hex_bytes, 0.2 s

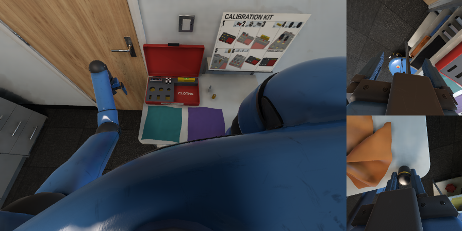R 597 732 168, 1 100 0, 99 -1 -14, 31. L -362 659 443, 0 100 0, 93 0 38, 94. Base. Head -22 66. Camera 775, 0 91 41, 100 0 0

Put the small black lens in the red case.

80080775377984C801C76800800800800800800000800800800800800
